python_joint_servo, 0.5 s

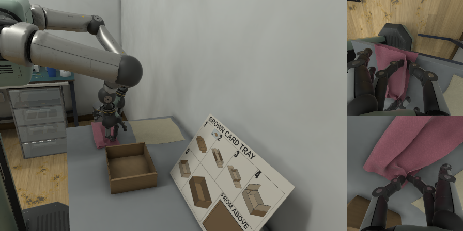R joints 78 18 -113 107 -60 -24 127, 407 -21 27, 10 10 -99, 66 74 14, 0, tips 0 -8 146, 23 83 143, 0 10 149, -23 78 145. L joints 87 23 -126 88 -62 18 -26, 425 165 28, -37 0 -93, 93 0 -37, 0, tips 0 8 146, 23 -78 145, 0 -7 148, -23 -78 145. Torso joints 795. Base. Camera 228 -1029 670, 39 80 -45, 91 -40 8
right.servo_j([1.356, 0.312, -1.975, 1.865, -1.054, -0.423, 2.215])
right.gripper.move(0.000)
right.move_thumb(0.000, -0.008, 0.146)
right.move_index(0.023, 0.083, 0.143)
right.move_middle(0.000, 0.010, 0.149)
right.move_ring(-0.023, 0.078, 0.145)
left.servo_j([1.513, 0.400, -2.191, 1.533, -1.089, 0.312, -0.454])
left.gripper.move(0.000)
left.move_thumb(0.000, 0.008, 0.146)
left.move_index(0.023, -0.078, 0.145)
left.move_middle(0.000, -0.007, 0.148)
left.move_ring(-0.023, -0.078, 0.145)
torso.move(0.795)
base.move(0.000, 0.000, 0.000)

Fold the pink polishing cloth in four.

right.servo_j([1.447, 0.354, -1.940, 2.027, -1.108, -0.412, 2.331])
right.move_thumb(0.000, 0.002, 0.141)
right.move_index(0.023, 0.089, 0.140)
right.move_middle(0.000, -0.008, 0.141)
left.servo_j([1.620, 0.549, -2.139, 1.859, -1.087, 0.134, -0.297])
left.move_thumb(0.000, -0.002, 0.141)
left.move_index(0.023, -0.079, 0.145)
left.move_middle(0.000, 0.008, 0.141)
